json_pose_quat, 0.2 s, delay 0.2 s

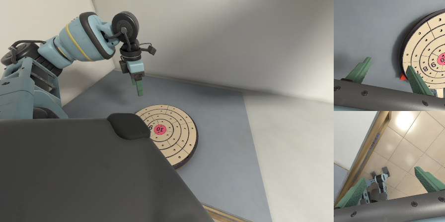R 376 -328 181, 0 0 -100, -17 -99 0, 110. L 350 456 132, -4 0 -100, -20 -98 1, 80. Base. Head 52 47. Camera 203 63 411, 42 54 -73, 79 -62 0
{"right": {"position": [0.376, -0.328, 0.181], "rotation": [0.001, -0.996, 0.084, -0.001], "gripper": 0.110}, "left": {"position": [0.350, 0.456, 0.132], "rotation": [0.000, 0.994, -0.102, -0.022], "gripper": 0.080}, "base": [0.000, 0.000, 0.000], "head": [0.908, 0.819]}

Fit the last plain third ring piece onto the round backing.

{"left": {"position": [0.356, 0.515, 0.144], "rotation": [0.001, 0.994, -0.105, 0.002]}}
